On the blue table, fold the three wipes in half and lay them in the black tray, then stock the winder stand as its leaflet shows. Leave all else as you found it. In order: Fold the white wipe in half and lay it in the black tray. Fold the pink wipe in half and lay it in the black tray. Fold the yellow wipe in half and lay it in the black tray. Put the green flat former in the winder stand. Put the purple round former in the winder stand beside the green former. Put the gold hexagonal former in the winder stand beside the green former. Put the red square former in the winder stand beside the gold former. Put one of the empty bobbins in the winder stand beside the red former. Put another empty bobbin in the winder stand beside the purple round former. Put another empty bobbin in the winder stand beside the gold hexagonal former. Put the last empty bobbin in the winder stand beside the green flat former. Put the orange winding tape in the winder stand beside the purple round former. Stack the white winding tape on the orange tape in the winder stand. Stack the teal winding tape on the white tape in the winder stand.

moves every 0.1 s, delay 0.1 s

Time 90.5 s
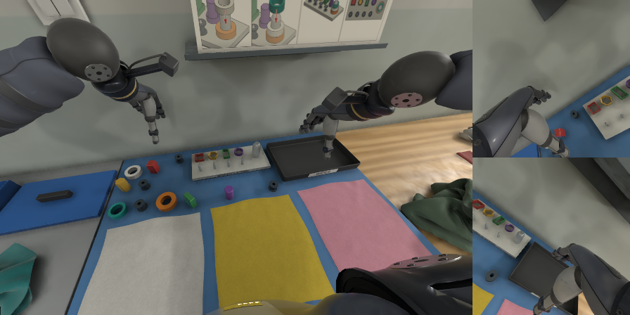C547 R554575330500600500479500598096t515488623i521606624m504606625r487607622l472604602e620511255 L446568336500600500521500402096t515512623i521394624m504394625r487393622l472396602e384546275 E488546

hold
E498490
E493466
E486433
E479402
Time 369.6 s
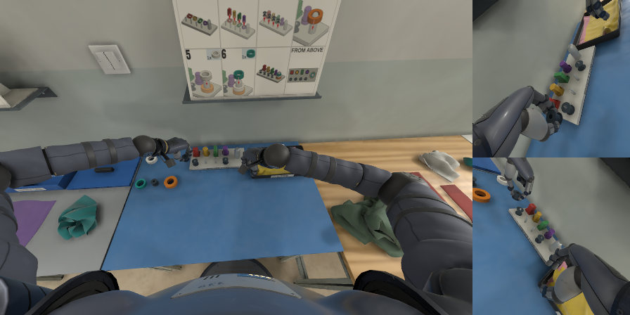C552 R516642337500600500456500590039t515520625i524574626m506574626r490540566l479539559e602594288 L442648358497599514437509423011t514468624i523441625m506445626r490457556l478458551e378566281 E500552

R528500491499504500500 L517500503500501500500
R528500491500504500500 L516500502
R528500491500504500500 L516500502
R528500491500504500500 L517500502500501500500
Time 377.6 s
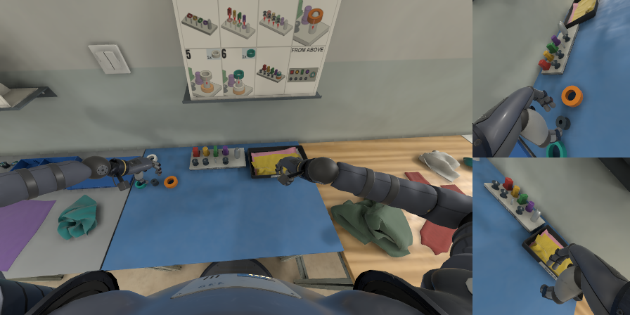C552 R547641327500600500472500596039t515520625i524574626m506574626r490540566l479539559e625584266 L407655335494600505438501422042t515482624i523425625m506425625r490460566l478461559e365561257 E500552

L499500499
hold
hold
L500503500
L501507500499500500500
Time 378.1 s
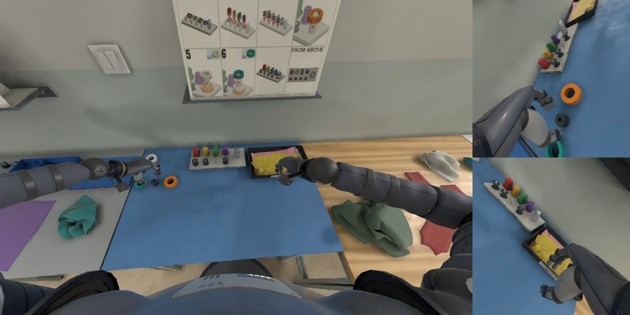C552 R547642327500600500472500596039t515520625i524574626m506574626r490540566l479539559e625584266 L406655335494600505438501422042t515482624i523425625m506425625r490460566l478461559e365561256 E500552

L501511500
L500513500
L500513500
L500512499
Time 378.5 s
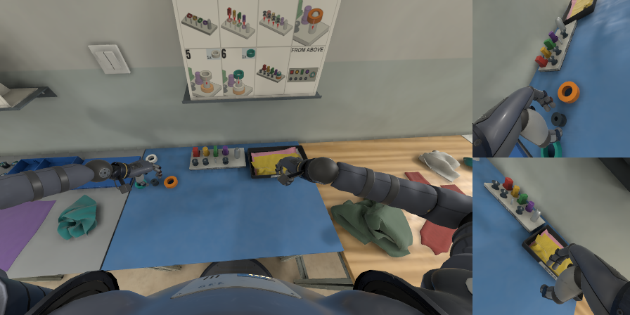C552 R547642327500600500472500596039t515520625i524574626m506574626r490540566l479539559e625584266 L406659335494600504438500422042t515482624i523425625m506425625r490460566l478461559e366563258 E500552

L499508500500499500500
L500505500
hold
L500501500
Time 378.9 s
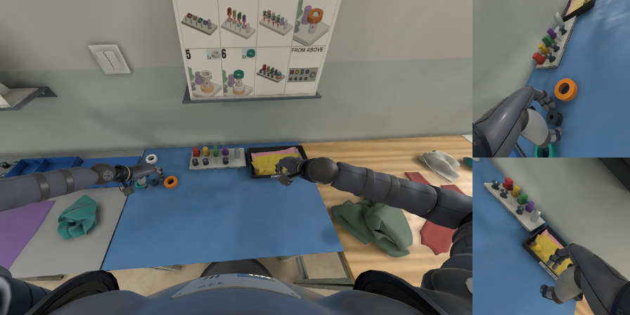C552 R547641327500600500472500596039t515520625i524574626m506574626r490540566l479539559e625584266 L406663335495600504439500421042t515482624i523425625m506425625r490460566l478461559e367564260 E500552

hold
Lt500495500i500505500m500504500
hold
Li500505500m500504500
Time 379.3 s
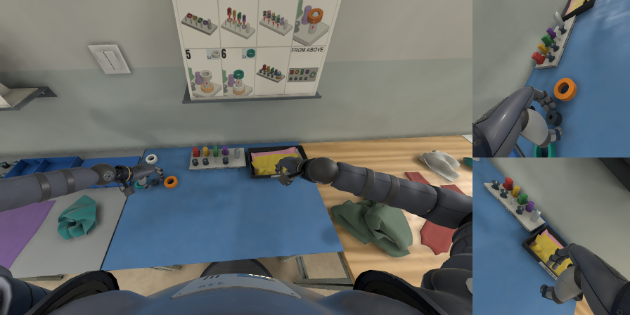C552 R547642327500600500472500596039t515520625i524574626m506574626r490540566l479539559e625584266 L406664335495600504439500421038t515480624i523427625m506427625r490460566l478461559e367564260 E500552

Lt500496500i500505500m500504500
Lt500497500i500505500m500504500
Lt500496500i500505500m500504500
Lt500496500i500505500m500504500
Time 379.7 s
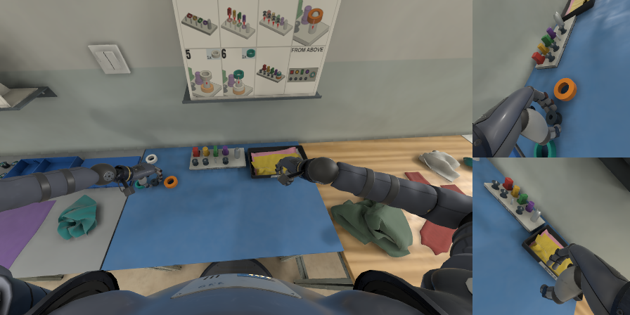C552 R547642327500600500472500596039t515520625i524574626m506574626r490540566l479539559e625584266 L406664335495600504439500421028t515475624i523433625m506432625r490460566l478461559e367564260 E500552

Lt500496500i500505500m500504500
Lt500496500i500505500m500504500
Lt500496500i500505500m500504500
Lt500496500i500505500m500504500
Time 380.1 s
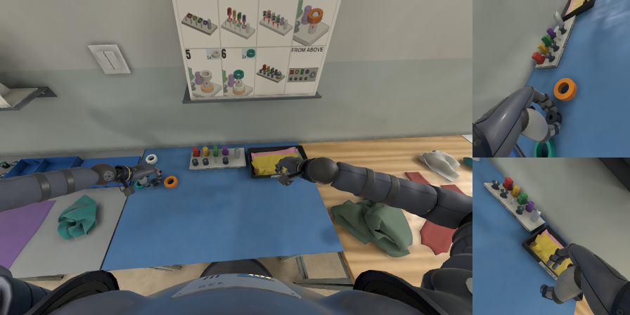C552 R547642327500600500472500596039t515520625i524574626m506574626r490540566l479539559e625584266 L406664335495600504439500421018t515470624i524439626m506437625r490460566l478461559e367564260 E500552

Lt500496500i500506500m500504500
Lt500496500i500506500m500505500
Lt500499500i500502499m500501500
Lt501494498i499503498m500501499r500500499
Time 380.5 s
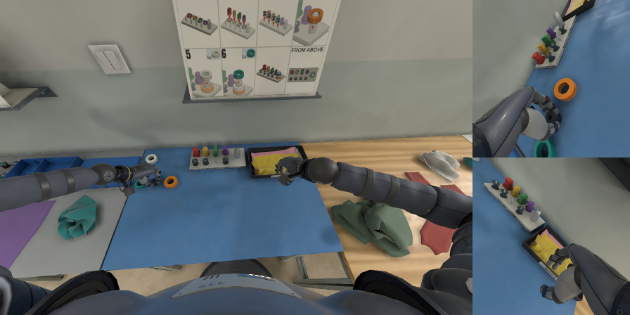C552 R547642327500600500472500596039t515520625i524574626m506574626r490540566l479539559e625584266 L406664335495600504439500421012t515469625i524443626m506441626r490460566l478461559e367564260 E500552

Lt501489497i499504498m500503498r500500497l501500498
Lt501487496i499505498m500504498
Lt501489497i499506498m500505498r500500497l501500497
Lt501489497i498507498m499506498r500500497
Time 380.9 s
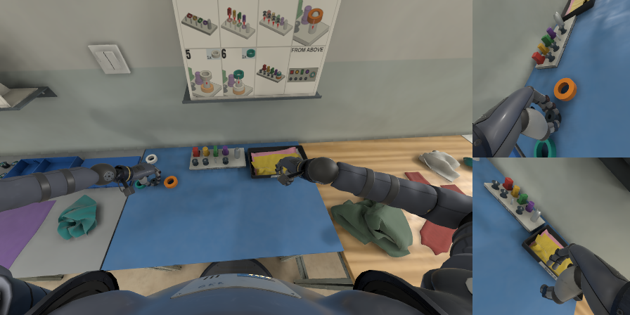C552 R547642327500600500472500596039t515520625i524574626m506574626r490540566l479539559e625584266 L406664335495600504439500421010t515466624i524443625m506440625r490460563l479461558e367564260 E500552

Ll501500498
Lr500500497l500500498
hold
Lr500499497l500500498
hold
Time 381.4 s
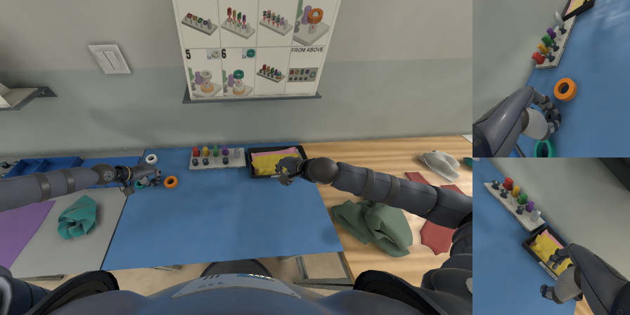C552 R547642327500600500472500596039t515520625i524574626m506574626r490540566l479539559e625584266 L406664335495600504439500421010t515467624i523444626m505441625r490460560l479461554e367564260 E500552

Lr500499498l500499498
hold
Lr500499498l500499498
L500495500
L500487500
L504479501r499499499l500499499e497491494
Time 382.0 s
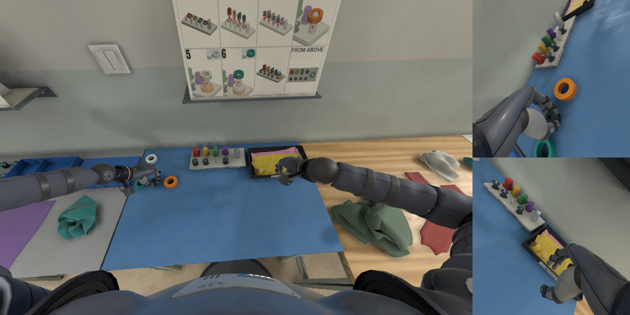C552 R547642327500600500472500596039t515520625i524574626m506574626r490540566l479539559e625584266 L406663335495600504439500421010t515467624i523444626m505441625r490458557l478459552e366564260 E500552

L511475502e498489497
L519474504
L525476506
L529482509
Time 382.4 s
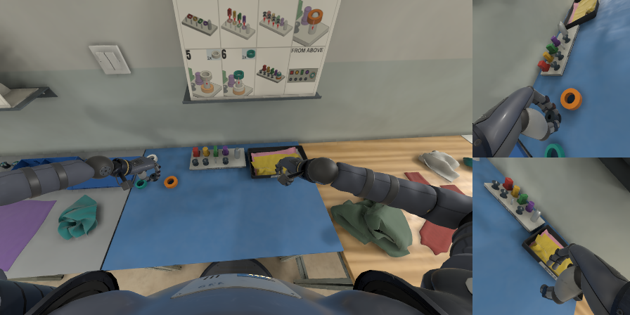C552 R547642327500600500472500596039t515520625i524574626m506574626r490540566l479539559e625584266 L411653336495600504439500421010t515467624i523444626m505441625r490458556l478458551e366560258 E500552

L532492511501499499500
L533498512502499499500
L534499512502499500500
L534498512503498500500
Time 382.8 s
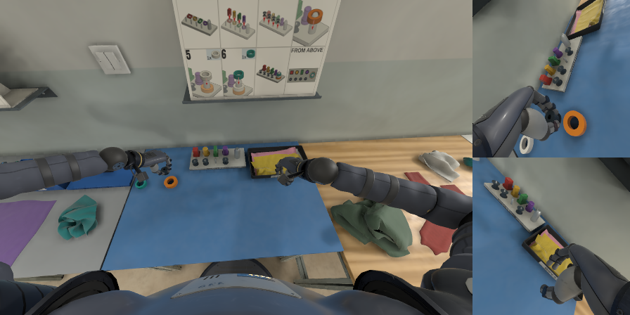C552 R547642327500600500472500596039t515520625i524574626m506574626r490540566l479539559e625584266 L424648340495600505439501421010t515467624i523444626m505441625r490458556l478458551e368561265 E500552

L534499511503498499500
L534499511502498499500e514510522
L534499512502498499500e515510522
L534498513503498499500e516509522
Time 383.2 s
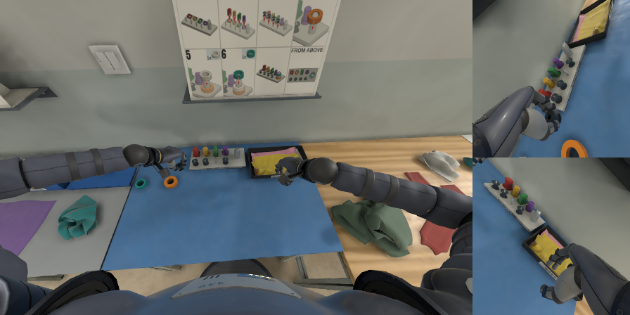C552 R547642327500600500472500596039t515520625i524574626m506574626r490540566l479539559e625584266 L440648346495600509442504419010t515467624i523444626m505441625r490458556l478458551e374566274 E500552

L534499512e517511521
L534498512503499500500e519512521
L534499511503498500500
L533500512502498500500
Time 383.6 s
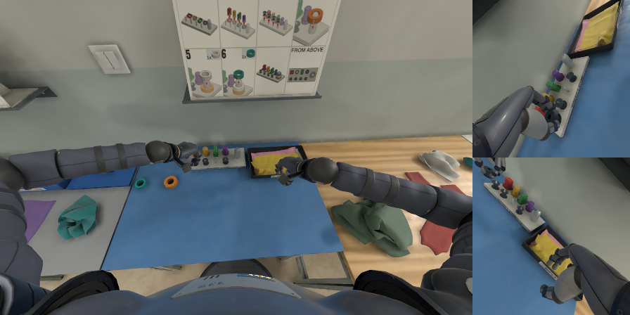C552 R547642327500600500472500596039t515520625i524574626m506574626r490540566l479539559e625584266 L455647351496599512444508418010t515467624i523444626m505441625r490458556l478458551e381570284 E500552

L533500514502499500500
L530502515
L526504515
L519506512
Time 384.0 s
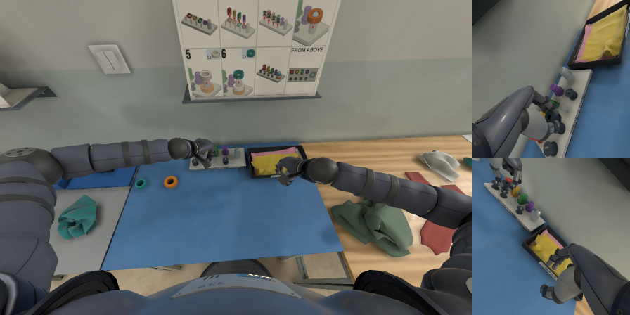C552 R547641327500600500472500596039t515520625i524574626m506574626r490540566l479539559e625584266 L469647358496599515445510417010t515467624i523444626m505441625r490458556l478458551e392575293 E500552

L510508506
L504507502
hold
hold
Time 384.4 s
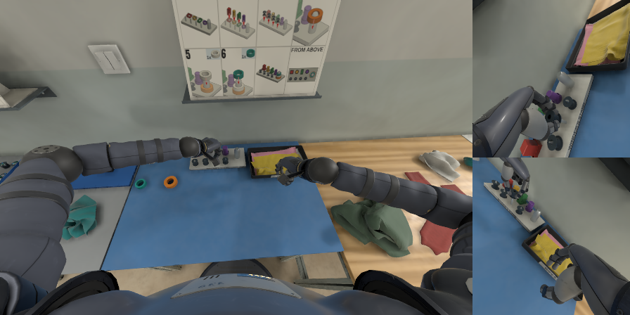C552 R547642327500600500472500596039t515520625i524574626m506574626r490540566l479539559e625584266 L475650361496599515445510417010t515467624i523444626m505441625r490458556l478458551e397578296 E500552

L499500500t500489497m501505498r500499500
hold
hold
hold
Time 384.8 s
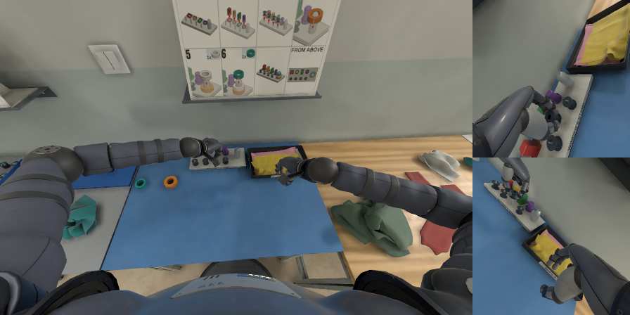C552 R547642327500600500472500596039t515520625i524574626m506574626r490540566l479539559e625584266 L475651361496599515445510417010t514467624i523444626m506441625r490457556l478458551e397578296 E500552

L500500500500499500500t501492498i499504498m500503498
L500501500
L501502500500499501500
L500504500l500500501
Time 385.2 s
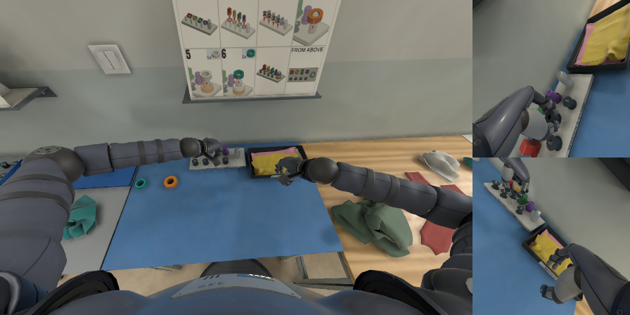C552 R547642327500600500472500596039t515520625i524574626m506574626r490540566l479539559e625584266 L475651361496599515446510417010t514467624i523444625m507440625r490457556l478458551e397578296 E500552

L500505500500500501500
L500504500
L500504500
L500504500e502500501
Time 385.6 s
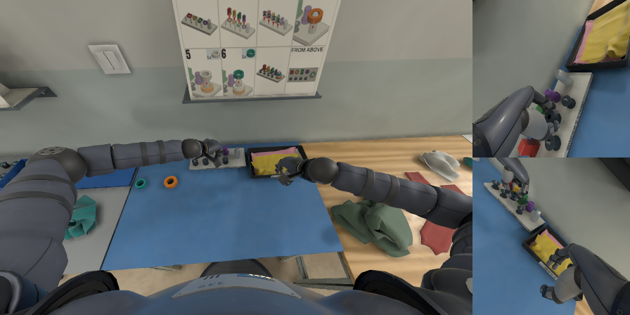C552 R547642327500600500472500596039t515520625i524574626m506574626r490540566l479539559e625584266 L475652361494599515446509416010t514467624i523444625m507440625r490457556l478458551e398579296 E500552

L500504500e502500501
L500504500e501501500
L500505499
L500505500
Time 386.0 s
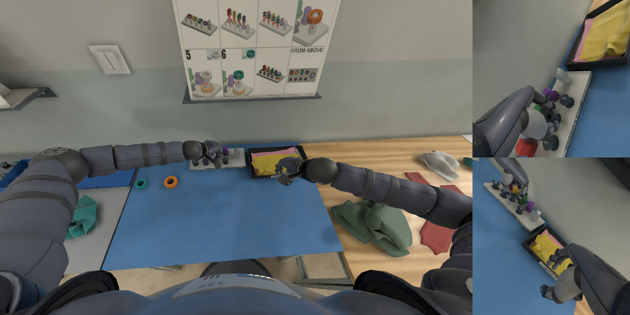C552 R547642327500600500472500596039t515520625i524574626m506574626r490540566l479539559e625584266 L475655361494599515446509416010t514467624i523444625m507440625r490457556l478458551e399580297 E500552

L500505500
L500504500
L500503500
L500504499
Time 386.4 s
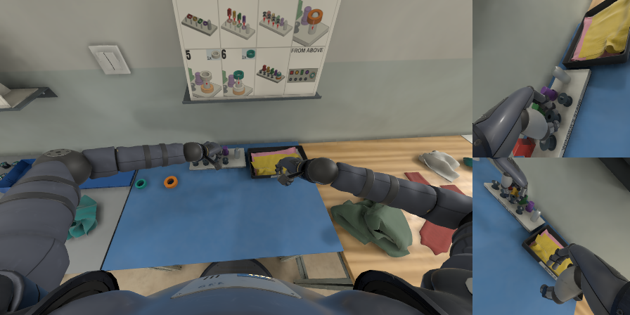C552 R547642327500600500472500596039t515520625i524574626m506574626r490540566l479539559e625584266 L475657361494599515446509416010t514467624i523443625m507440625r490457556l478458551e399581296 E500552

L500504499
L500505500t502492498m499505498l501500500
L500505500
L500504500
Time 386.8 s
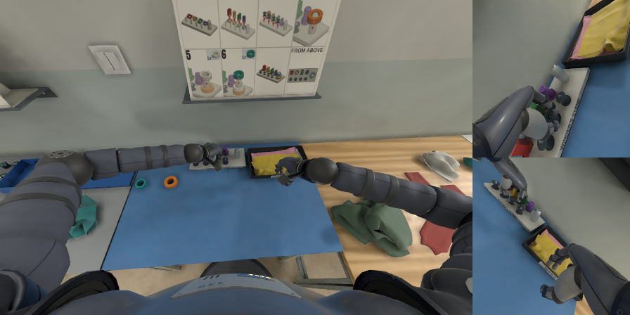C552 R547642327500600500472500596039t515520625i524574626m506574626r490540566l479539559e625584266 L475659361494599515446509416010t514467624i523443625m507440625r490457556l478458551e400582296 E500552

L500502500
L500502500
hold
hold
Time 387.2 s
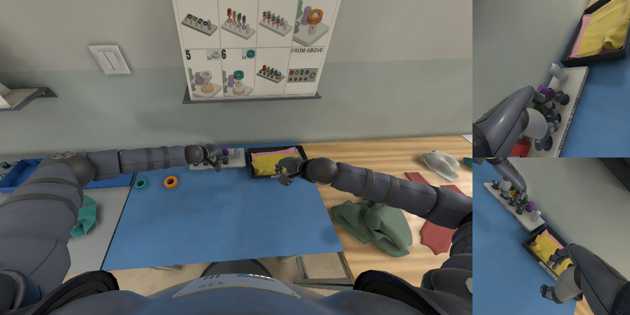C552 R547642327500600500472500596039t515520625i524574626m506574626r490540566l479539559e625584266 L475660361494599515446509416010t515467624i523443625m506440625r490457556l478458551e400583296 E500552

hold
Lt501496499i500502499m500502499
Lt499500500i500501500m500501500
Lt500502500i500499500m500498500
Lt500503500i500497500m500497500
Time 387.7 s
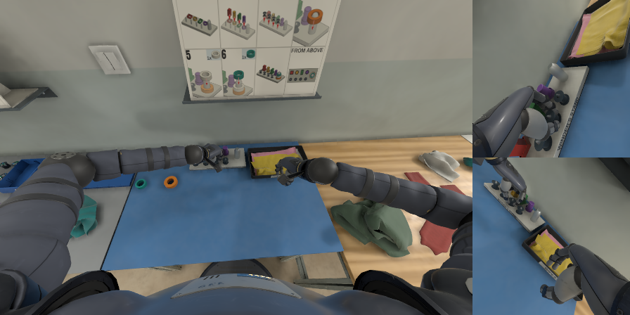C552 R547642327500600500472500596039t515520625i524574626m506574626r490540566l479539559e625584266 L475660362494599515446509416012t515468624i524443625m506440625r490457556l478458551e400583296 E500552

Lt500504500i500496500m500496500
Lt500507500i500489500m500492500r500501502l500501501
Lt500509500i500487500m500490500r500500504l500500503
Lr500501505l500501504
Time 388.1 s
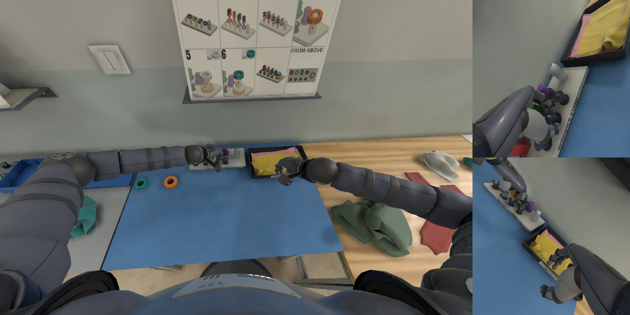C552 R547642327500600500472500596039t515520625i524574626m506574626r490540566l479539559e625584266 L475660361494599515446509416024t515473624i524435625m506434625r490457557l478459552e400583296 E500552

Lr500503505
Lr500503504l501502504
Lr500502503
Lr500500502l501501503
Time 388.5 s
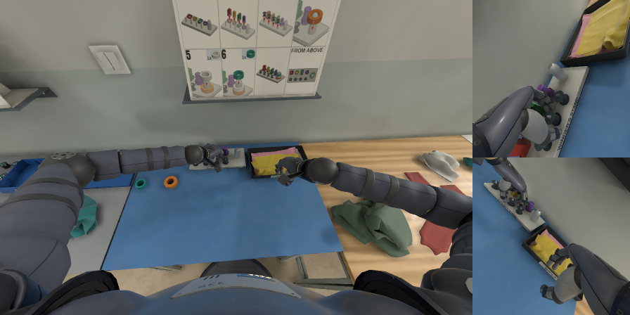C552 R547642327500600500472500596039t515520625i524574626m506574626r490540566l479539559e625584266 L475660361494599515446509416036t515479624i524428625m506427625r490460563l478460557e400583296 E500552

L500496499r500500502
L500489499l500500502
L498481498r500500502
L495475495
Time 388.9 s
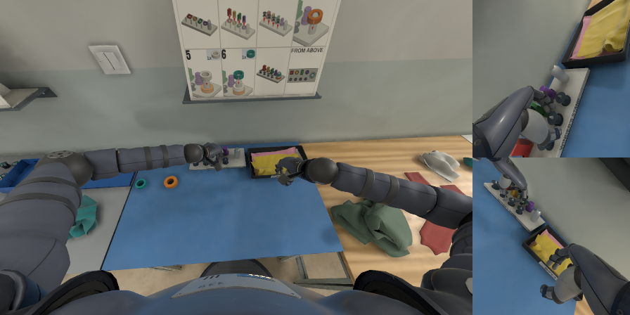C552 R547642327500600500472500596039t515520625i524574626m506574626r490540566l479539559e625584266 L475657361494599515446509416037t515479624i524428625m506427625r490460565l478461559e400582296 E500552

L490477491500499500500e485484495
L483484488499497499500
L477492487497495498500t500508500i500491500m500492500
L473498488497493497500t500517500i500483500m500483500
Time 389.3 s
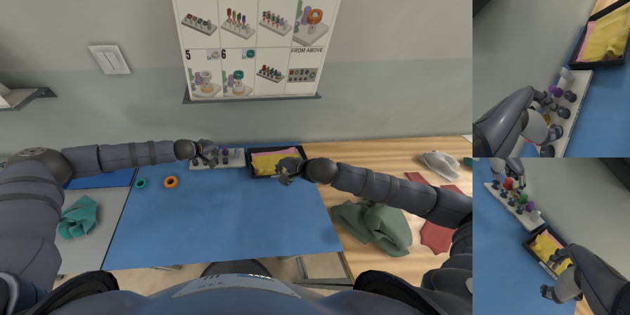C552 R547642327500600500472500596039t515520625i524574626m506574626r490540566l479539559e625584266 L469648357495599514449509415037t515479624i524427625m506427625r490460566l478461560e393576294 E500552

L471501488496493496500t500519500i500482500m500482500
L471502487496493496500
L471502487496492497500
L471502488496492497500
